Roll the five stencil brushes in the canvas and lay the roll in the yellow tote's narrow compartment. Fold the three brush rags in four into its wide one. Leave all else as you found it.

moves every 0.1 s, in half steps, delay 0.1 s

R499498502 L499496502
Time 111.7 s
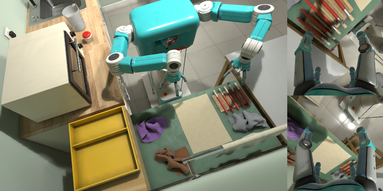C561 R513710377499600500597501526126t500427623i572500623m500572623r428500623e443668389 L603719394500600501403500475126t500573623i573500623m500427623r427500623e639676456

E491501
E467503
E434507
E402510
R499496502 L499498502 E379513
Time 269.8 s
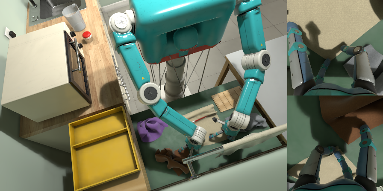C561 R533752301500600500459500591000t500492621i579500621m500505619r425500622e483663339 L581751317500600500473500596041t500527623i596500609m500473623r404500609e610675380

hold
Rt500509495
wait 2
L500500502
L500504502
L500506502
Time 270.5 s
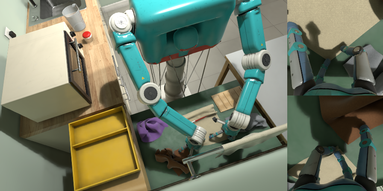C561 R533752301500600500459500591000t500492621i579500621m500505619r425500622e483663339 L581751317500600500473500596040t500527623i596500609m500473623r404500609e609676380

L500506500
Lt500501500
hold
hold
Lt500496500m500504500
hold
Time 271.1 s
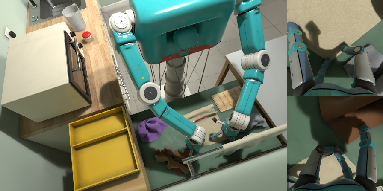C561 R533752301500600500459500591000t500492621i578500621m500505619r425500622e483663339 L581751317500600500473500596040t500527623i596500609m500474623r404500609e609675380

hold
Lt500496500m500504500
Lt500496501m500504501
L501504502
Lt500496500m500504500
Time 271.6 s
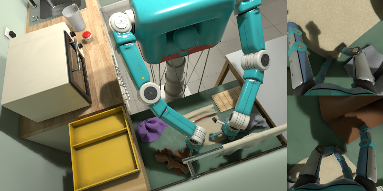C561 R533752301500600500459500591000t500492621i578500621m500505619r425500622e483663339 L581751317500600500473500596029t500522623i596500609m500479623r404500609e609675380

Lt500495500m500505500
Lt500494500m500505500
Lm500505500
Lt500495500m500505500
Lt500495500m500505500
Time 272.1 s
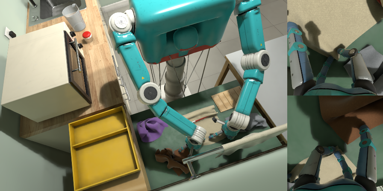C561 R533752301500600500459500591000t500492621i578500621m500505619r425500622e483663339 L581751317500600500473500596017t500516623i596500609m500486623r404500609e609675380

Lt500495500m500505500
Lt500495500m500505500
Lt500495500m500505500
Lt500496500m500504500
Lt500496500m500504500
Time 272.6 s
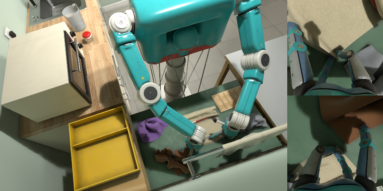C561 R533752301500600500459500591000t500492621i578500621m500505619r425500622e483663339 L581751317500600500473500596002t500508623i596500609m500493623r404500609e609675380

Lt500496500m500504500
Lt500500501m500505501
Lt500501500m500506502
Lt500495498m500506497
Lt500489495i498500502m500510493r502500501
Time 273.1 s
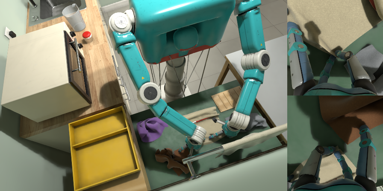C561 R533752301500600500459500591000t500492621i578500621m500505619r425500622e483663339 L581751316500600499473501596000t500510625i596500609m500497625r404500609e609675380

Lt500486493i494500505m500512490r505500504
Li493500506r507500506
Li494500505r506500504
Lt500489494i495500504r504500503
Li495500504
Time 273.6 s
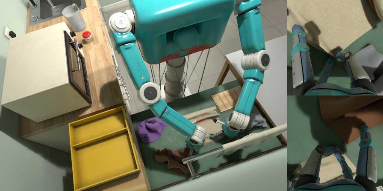C561 R533752301500600500459500591000t500492621i578500621m500505619r425500622e483663339 L581751316500600500473500596000t500506624i589500615m500494624r413500616e609675380

Lr504500503
Li497500502r502500501
hold
hold
Li499500501
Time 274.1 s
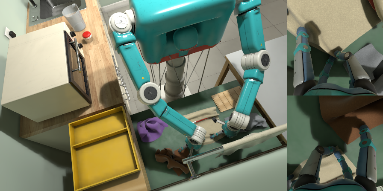C561 R533752301500600500459500591000t500492621i578500621m500505619r425500622e483663339 L581751316500600500473500596000t500506624i585500618m500494624r419500620e609675380

Li498500501
hold
Li499500500
hold
hold
R500496502 L503504505t500488493i505500497m500517489
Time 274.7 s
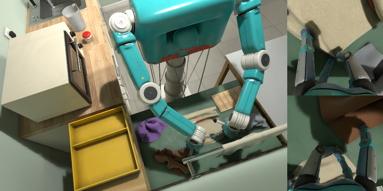C561 R533752301500600500459500591000t500492621i578500621m500505619r425500622e483663339 L581751316500600500473500596000t500506624i580500621m500494624r419500620e609675380

R500494502 L503500505t500485491m500521486
R500490500 L503494505t500484491
R500488500i499500500 L503490503m500522485
R500486502m500488493 L500486502
R497484503i499500500 L498482501
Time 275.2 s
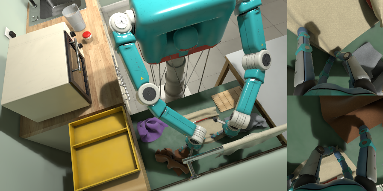C561 R533750301500600500459500591000t500492621i576500621m500505619r425500622e481662338 L582749317501600500473500596000t500506624i585500618m500494624r419500620e610675380

R497480505i499500500 L499478506t500485490
R496476507500502500500t500510494 L498474508
R497470514500504500500 L499470512
R495466519500504500500 L497468518
R492466523500504500500 L497466520
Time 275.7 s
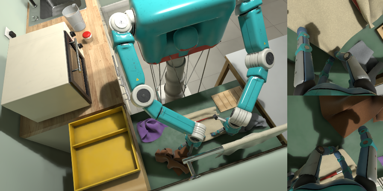C561 R532744304500600500461500592000t500492621i575500622m500504619r425500622e474658334 L581743319501600500473500596000t500505623i585500618m500494624r419500620e615675382

R492466523500504500500 L495468521
R492468525 L494470525
R493470527500504500500 L495472528
R492474531 L495474528
R490476532500502500500 L493476529
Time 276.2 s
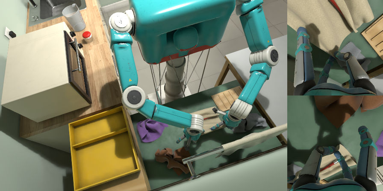C561 R530736311500600499464501593000t500492621i575500622m500504619r425500622e466654330 L580735326500600500473500596000t500505623i585500618m500494624r419500620e621676385

R490480532502502500500 L492480531
R492484531502504500500 L492482531
R493486529e487488495 L493486529
R493488529 L493490527
R491490527 L494492525
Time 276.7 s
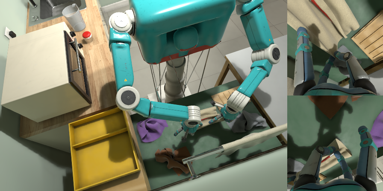C561 R528732319500600500466500594000t500492621i575500622m500504619r425500622e462651329 L578731334500600500473500596000t500505623i585500618m500494624r419500620e624678389

R492492525 L494492525
R494494525 L494492523
R494494525 L495494521
R494494523 L495496521e509500506
R495496519 L495496521
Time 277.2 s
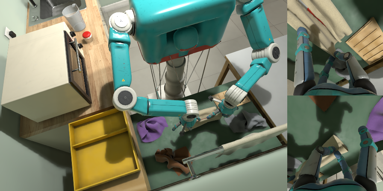C561 R526731325500600500466500594000t500492621i575500622m500504619r425500622e459651329 L576730340501600500473500596000t500505623i585500618m500494624r419500620e626679392

R497496514
L499498506
R500498502
hold
hold
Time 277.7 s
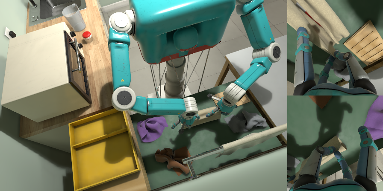C561 R526731327500600500466500594000t500492621i575500622m500504619r425500622e458651329 L576730341500600500473500596000t500505623i585500618m500494624r419500620e627679393

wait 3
R499492504 L499492504
R498486508 L498488508
R498482510 L498488510
R495482511 L497488512
R495482513 L497486512
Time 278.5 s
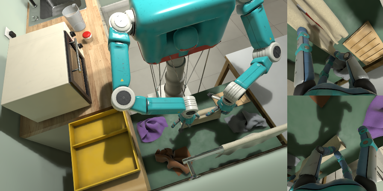C561 R525728329500600500466500594000t500492621i575500622m500504619r425500622e457649328 L575728343500600500473500596000t500505623i585500618m500494624r419500620e627679393

R496484515 L497488514
R496488517 L496492515
R495494519 L496494517
R495496519 L496496517
R495498519 L496498517
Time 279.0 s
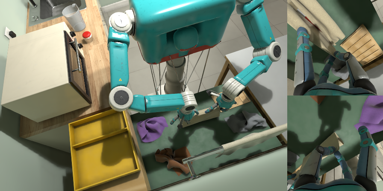C561 R524725333500600500466500594000t500492621i575500622m500504619r425500622e456649328 L574726347500600500473500596000t500505623i585500618m500494624r419500620e628680395

R495498519 L496500517
R493498519 L496500515
R494498517 L497500514
R496498515 L497498512
L498498508
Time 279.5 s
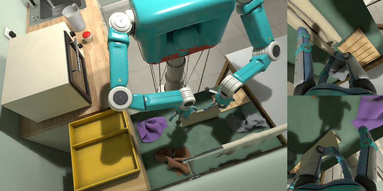C561 R523726337500600500466500594000t500492621i575500622m500504619r425500622e455649328 L573727350500600500473500596000t500505623i585500618m500494624r419500620e629682397

hold
hold
hold
hold
R498498510 L498498508
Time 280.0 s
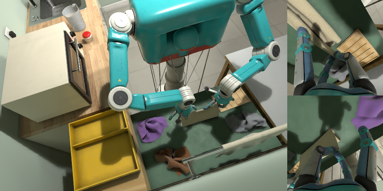C561 R523726338500600500466500594000t500492621i575500622m500504619r425500622e455649328 L573727351500600500473500596000t500505623i585500618m500494624r419500620e629682397

R496500515 L496500515
R494502517 L496502517
R493504519 L496502517
R495504519 L495504519
R495504521 L495504519
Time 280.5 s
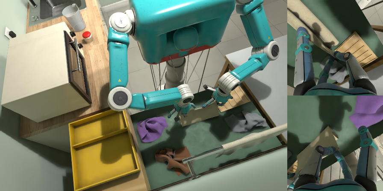C561 R522727343500600500466500594000t500492621i575500622m500504619r425500622e454651329 L572728356500600500473500596000t500505623i585500618m500494624r419500620e629683399

R495506521 L495506521
R494508523 L494508523
R494510523 L494508523
R494512523 L495510521
R494516523 L494514523
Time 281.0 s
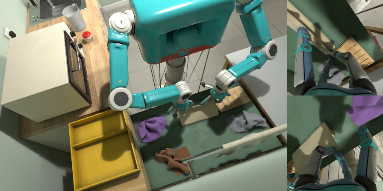C561 R520730348500600500466500594000t500492621i575500622m500504619r425500622e454654330 L571731361500600500473500596000t500505623i585500618m500494624r419500620e629686403

R495516521 L494514523
R495518521 L495516521
R495518521 L495518519
R495518519 L496516517
R496516515 L496516515
